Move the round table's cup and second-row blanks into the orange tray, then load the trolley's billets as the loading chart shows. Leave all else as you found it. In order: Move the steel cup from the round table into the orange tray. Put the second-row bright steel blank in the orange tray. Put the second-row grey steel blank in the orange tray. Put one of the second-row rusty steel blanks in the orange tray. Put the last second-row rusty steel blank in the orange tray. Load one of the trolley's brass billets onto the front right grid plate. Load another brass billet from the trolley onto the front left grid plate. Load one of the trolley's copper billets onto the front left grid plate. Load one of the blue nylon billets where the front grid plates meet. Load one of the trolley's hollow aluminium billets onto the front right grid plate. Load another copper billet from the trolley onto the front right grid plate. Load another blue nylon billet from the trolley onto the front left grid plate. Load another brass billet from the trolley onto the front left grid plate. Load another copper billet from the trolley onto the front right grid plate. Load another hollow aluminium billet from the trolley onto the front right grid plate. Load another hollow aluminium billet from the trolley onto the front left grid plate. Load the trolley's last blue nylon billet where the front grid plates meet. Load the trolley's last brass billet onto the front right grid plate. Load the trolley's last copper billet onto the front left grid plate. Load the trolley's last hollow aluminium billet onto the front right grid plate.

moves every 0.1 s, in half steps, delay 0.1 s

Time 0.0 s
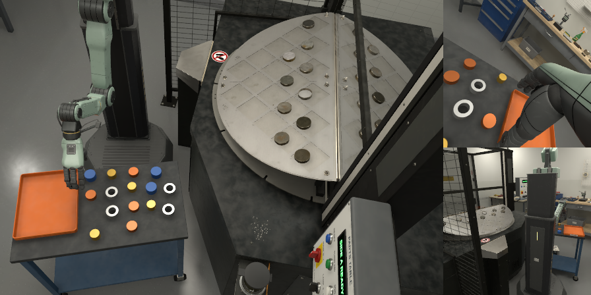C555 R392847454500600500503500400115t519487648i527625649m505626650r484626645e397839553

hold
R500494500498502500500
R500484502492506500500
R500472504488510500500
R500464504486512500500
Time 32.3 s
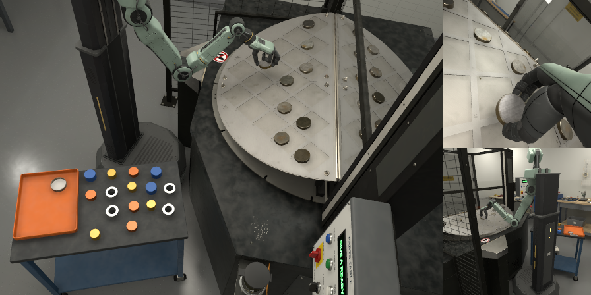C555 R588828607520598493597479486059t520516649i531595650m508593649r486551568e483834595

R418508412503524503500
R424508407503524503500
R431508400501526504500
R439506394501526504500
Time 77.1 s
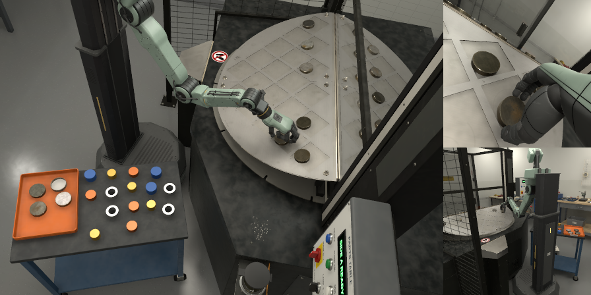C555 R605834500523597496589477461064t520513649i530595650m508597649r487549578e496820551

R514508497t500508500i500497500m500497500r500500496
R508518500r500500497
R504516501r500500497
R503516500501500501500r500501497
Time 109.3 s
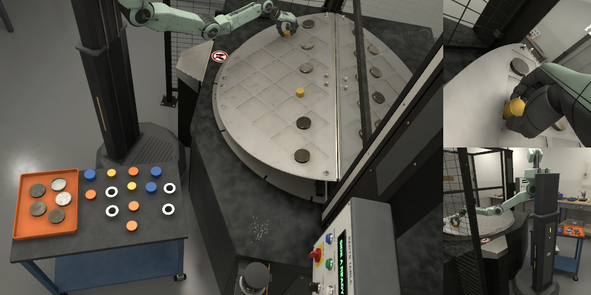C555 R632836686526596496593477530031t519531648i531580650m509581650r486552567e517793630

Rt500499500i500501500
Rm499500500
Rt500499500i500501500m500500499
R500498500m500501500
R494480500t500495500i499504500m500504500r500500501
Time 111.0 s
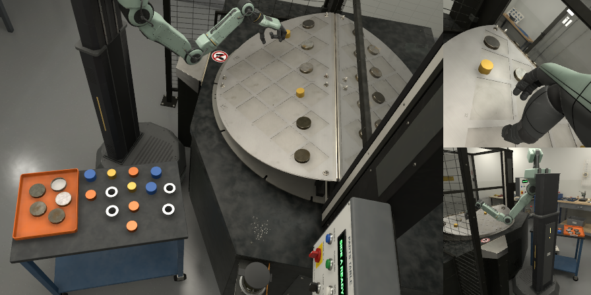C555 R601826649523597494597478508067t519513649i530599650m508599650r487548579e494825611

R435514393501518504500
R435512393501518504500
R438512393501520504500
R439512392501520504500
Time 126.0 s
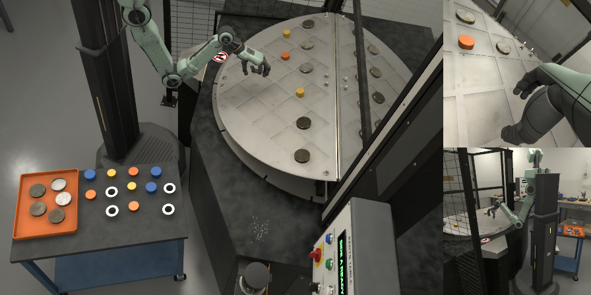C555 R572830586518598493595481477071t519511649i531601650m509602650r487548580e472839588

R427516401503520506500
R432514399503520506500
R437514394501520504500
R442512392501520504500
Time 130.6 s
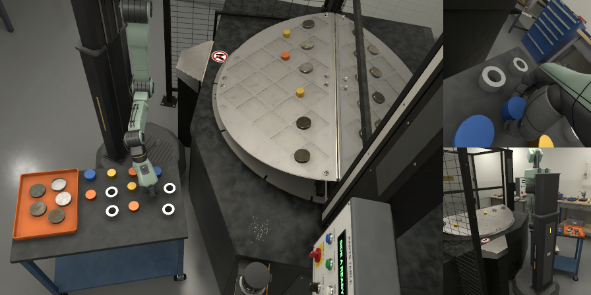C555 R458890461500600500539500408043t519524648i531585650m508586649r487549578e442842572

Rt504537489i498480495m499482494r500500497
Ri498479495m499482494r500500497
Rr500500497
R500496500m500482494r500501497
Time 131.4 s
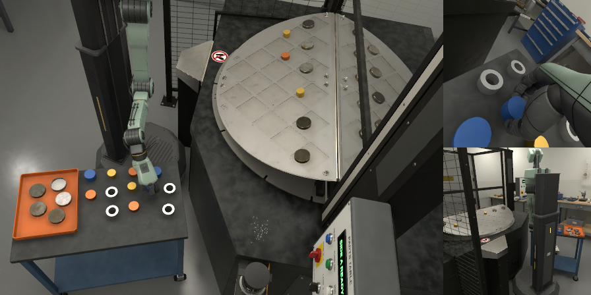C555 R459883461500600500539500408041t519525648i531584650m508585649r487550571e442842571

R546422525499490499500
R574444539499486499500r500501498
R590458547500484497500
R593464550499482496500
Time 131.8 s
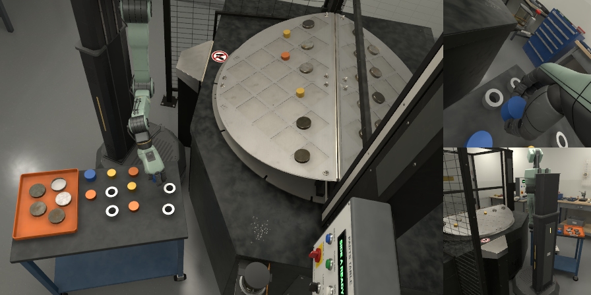C555 R471867467501600498546498411041t519525648i531584650m508585649r487551568e443842573

R593466552499482496500
R593466552499482496500
R591466554499482496500
R588464557497484494500
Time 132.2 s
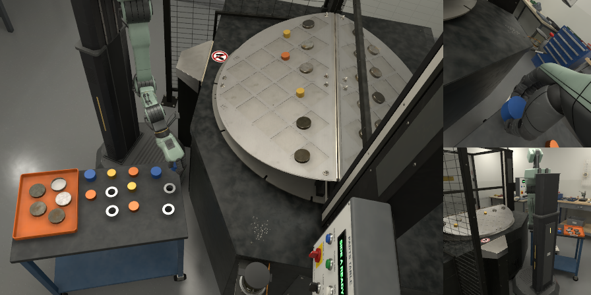C555 R491860479503600497557496418041t519525648i531584650m508585649r487551567e445843576

R585462562499484496500
R582462565499482496500
R580460565499482496500
R578460569499484496500
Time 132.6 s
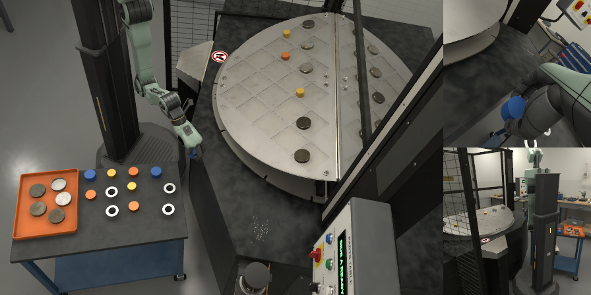C555 R510852492506600495567492426041t519525648i531584650m508585649r487551567e446843577

R575458572499484496500
R574458573499484496500
R572460575499484496500
R572462575499482496500
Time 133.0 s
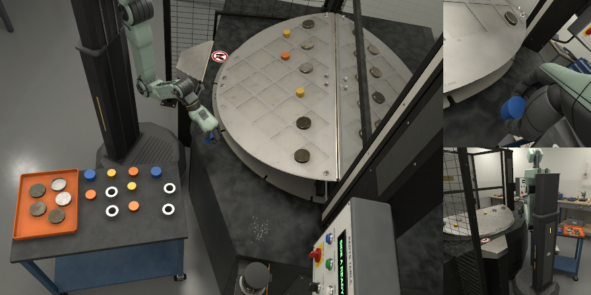C555 R526842508509599494575489434041t519525648i531584650m508585649r487551567e450843576

R572462575499482496500t505538488i497480494
R572466575499484496500
R574470576499482496500
R575474578499482496500
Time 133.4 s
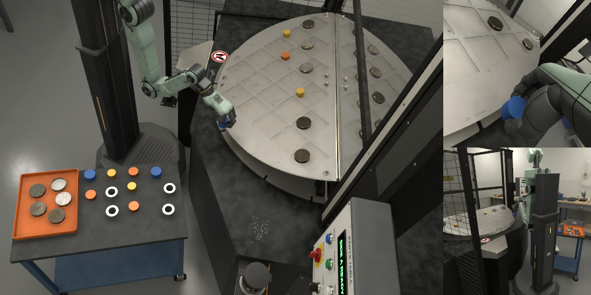C555 R542835525512599493582486444041t519525649i531584650m508585649r487551567e457842575

R575476578499482496500
R574480579499482496500
R574482579499482496500
R575484580499480496500
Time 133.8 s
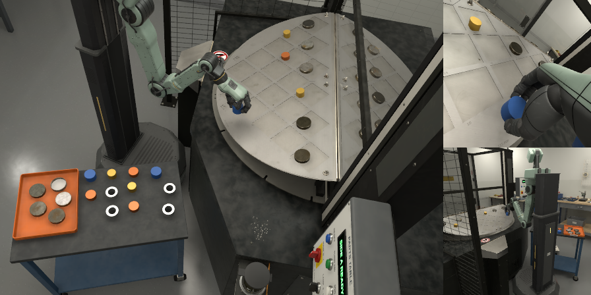C555 R559830542515599492588483456041t520525649i531584650m508585649r487551567e466840576

R575484578499480496500
R577484576499482496500
R578486575499482496500
R579488573499482496500
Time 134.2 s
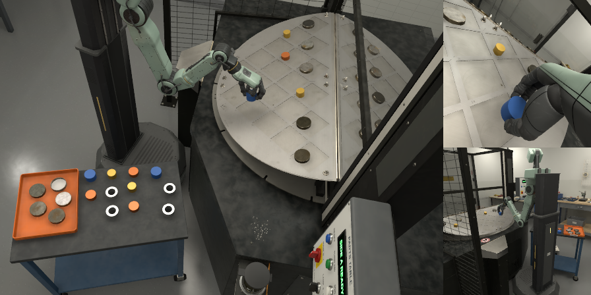C555 R576827559518598493593481469041t520525649i531584650m508585649r487551567e478836579

R581486572497480494500
R581486572497480494500
R582488571499482496500
R584490569499482496500
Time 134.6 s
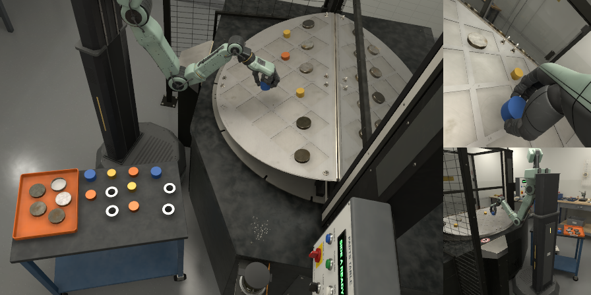C555 R596824578521598494596478485041t520525649i531584650m508585649r487551567e490831583

R584490569499482493500
R581494566499484493500
R569520548499486496500
R553548529500490497500
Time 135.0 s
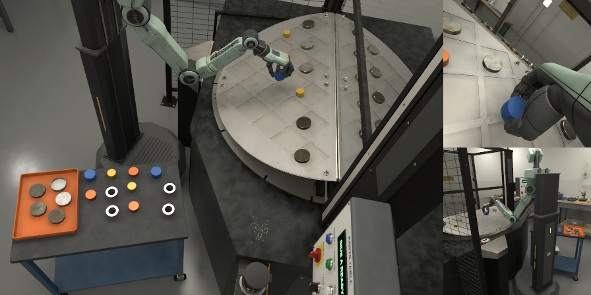C555 R612823591524597495597476496041t520525649i531584650m508585649r487551567e500825587

R532554510
R513546499
R500532497
R493522498
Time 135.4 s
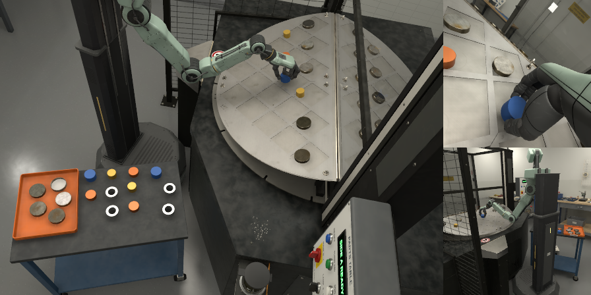C555 R618834593525597495597475499041t520525649i531584650m508585649r487551567e498826588

R489512500
R487506501
R490504501
hold
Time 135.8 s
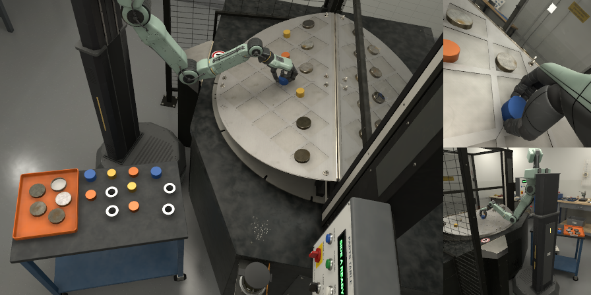C555 R616836593526596496597474499041t519525648i531585650m508586650r487551567e496828587

hold
R497502500t503519496i498489497m500490497
Rt500499500i500499500m500499500
Ri500501500m500501500
Rt500499500
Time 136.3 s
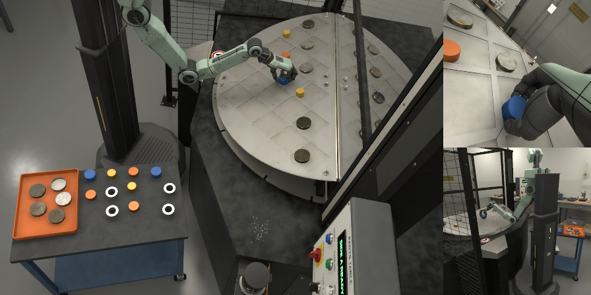C555 R616836593526597496597474499045t519524648i531587650m508588650r487551567e496828587

Ri500500499
R499498501t500499500i500500499m500500499
R493480501t500495500i500504500m500504500r500500501
R484458501t500493500i499508500m500508500r500498506
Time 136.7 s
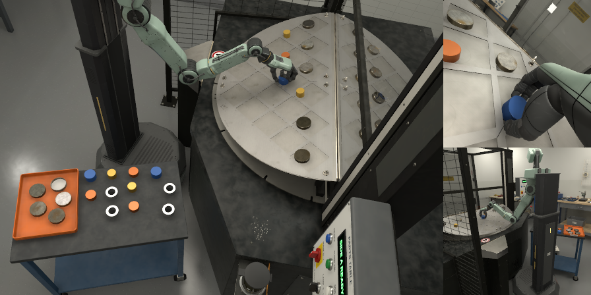C555 R615834594525597496597474499048t519522648i531589650m508590650r487551567e496827588

R470434492500502500500t500492500i499511500m500511500
R452426479500506503500t500491500i500510500m500511500r500499506
R436456451501512504500t500492500i500508500m500508500r500499507
R423496427503516503500m500504500r500499506
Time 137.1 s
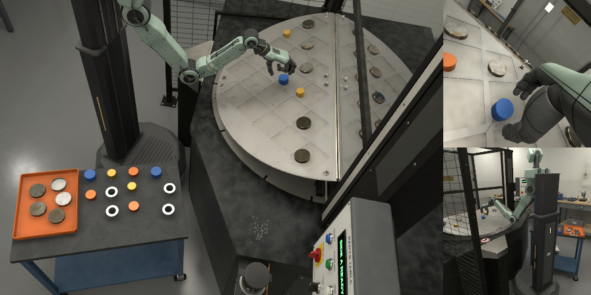C555 R605821589525597495597475494071t519512649i531601650m508603650r487549575e495828586

R418518415503518506500m500501500
R416520414504518507500m500499500r500500502
R416520414503518506500
R416522414503518506500
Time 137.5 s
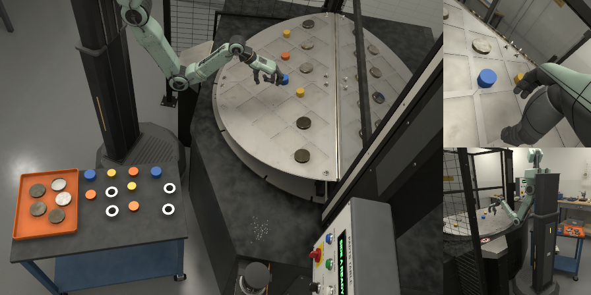C555 R587825570522597494596478481075t519509648i531603650m508603650r487548580e482835581

R417522411503518506500
R417520411503520506500
R416520414501520507500
R416520414501518507500
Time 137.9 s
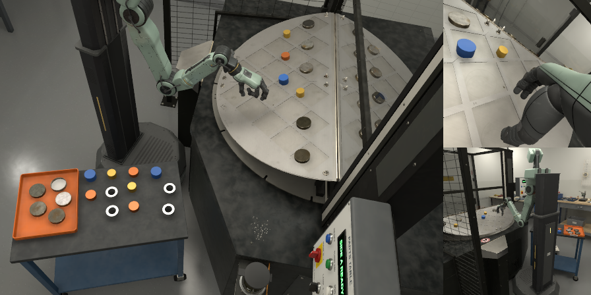C555 R568829551518598494593481467075t519509648i531603650m508603650r487548580e470839577

R418520412503518506500
R418522412503520506500
R417524411503520506500
R418526412503518506500
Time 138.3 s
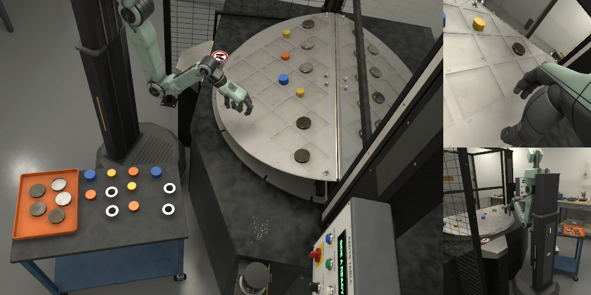C555 R550834532514599495588485454075t519509648i531603650m508603650r487548580e459841575

R421530412503518506500
R421532412501518507500
R422534411501520507500
R424538413501520504500
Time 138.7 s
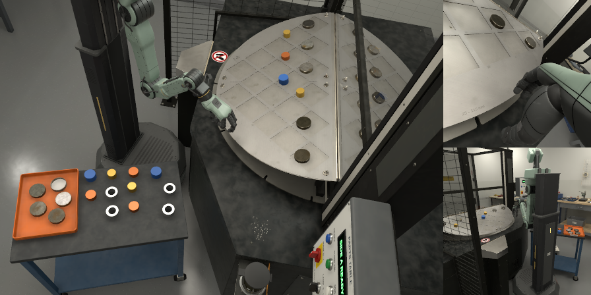C555 R532841513510599496581490442075t519509648i531603650m508603650r487548580e452842574

R425540414501518504500
R424542415503518506500
R422546417501518507500
R422548417500518506500
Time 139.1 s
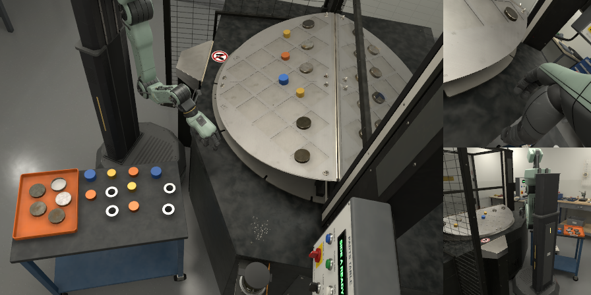C555 R515850494506600497573493432075t519509648i531603650m508603650r487548580e448842574

R421550421501518504500
R421552424501518504500
R422554425500518506500
R422554425500516506500
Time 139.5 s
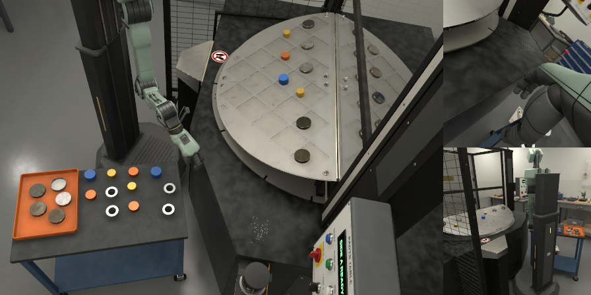C555 R498861478504600499564497423075t519509648i531603650m508603650r487548580e446842571

R422554425501516504500
R426552430501516504500
R441542445500514506500
R458528463499510504500
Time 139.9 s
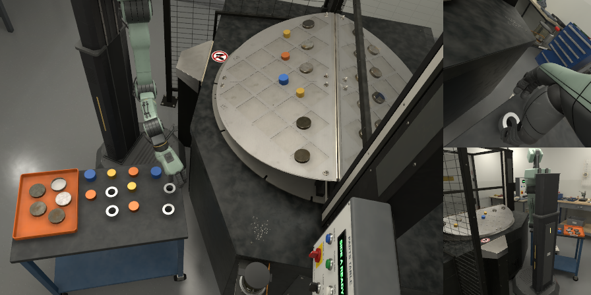C555 R482872463501600501555500416075t519509648i531603650m508603650r487548580e445841566

R479516481
R493504493499502501500
hold
hold
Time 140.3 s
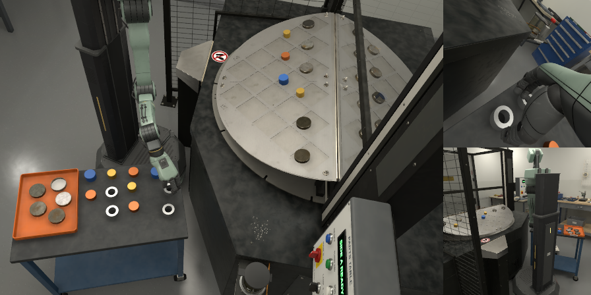C555 R480874461500600500553500415075t519509648i531603650m508603650r487548580e445841565

R500520500t500503500i500498500m500498500
R500538500t500506500i500495500m500495500
R500546500
R499546499t500505500i500495500m500495500
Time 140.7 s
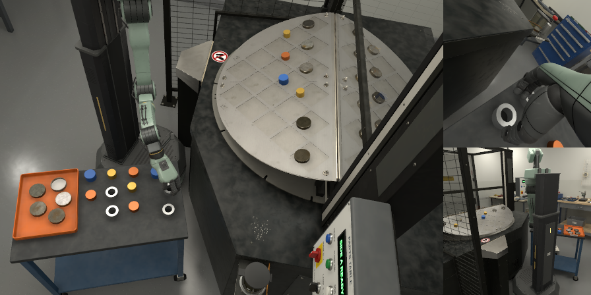C555 R480880460500600500553500415066t519514649i530599650m508599650r487548580e445841566

R499544499t500504500i500495500m500495500
R500538500t500504500i500495500m500495500
R500528500t500504500i500495500m500495500
R500518500t500504500i500495500m500495500
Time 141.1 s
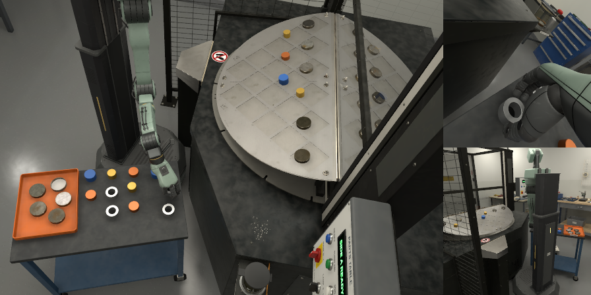C555 R479889460500600500553500415056t519518649i530593650m508593650r487548580e444842567

R500508500t500504500i500495500m500495500
Rt500504500i500495500m500495500
Rt500499500i500495500m500495500
Rt500505499i500497499m500497499
Rt502520496i499491498m500492497r500500497
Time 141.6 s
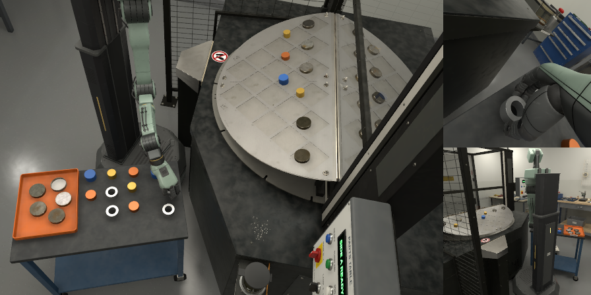C555 R479890460500600500553500415049t519519649i531588650m508588650r487548580e444842567

Rt503535491i499486497m499486495r500500496
Rt503538489i498483496m499483494
Rt503538489i498481495m499482494r500500497
Rm500481494r500500497
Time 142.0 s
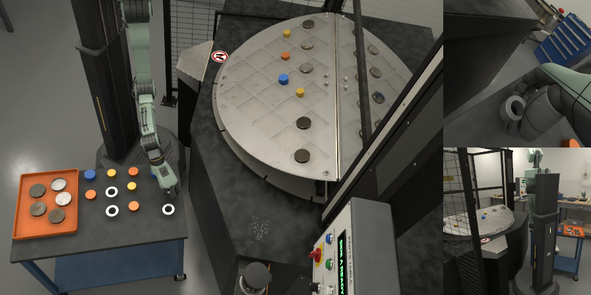C555 R479890460500600500553500415045t520523648i531588650m508588649r487548576e444842568

Rr500500497
R500496500i498481496r500501497
R500478500r500501497
R501456501
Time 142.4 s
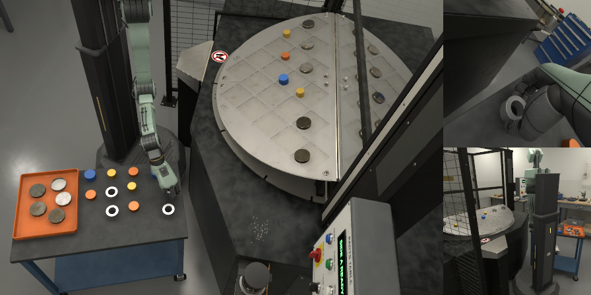C555 R479889460500600500553500415045t519523648i531587650m508587649r487549572e444842567

R506426503r500501497
R515408510500498500500
R539412526500492497500
R562430543500488497500r500501498
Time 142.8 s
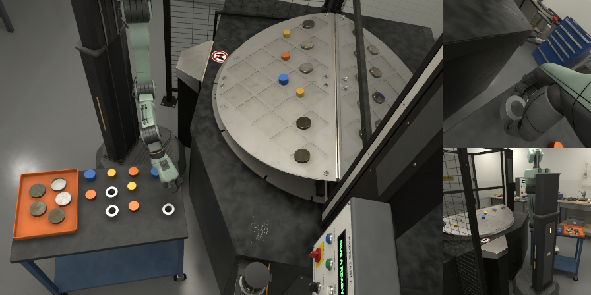C555 R482873462500600499554499416045t519523648i531587650m508587649r487550569e445841566

R574440553499486496500
R578444555499486496500
R581446555499486496500
R581446555499484496500
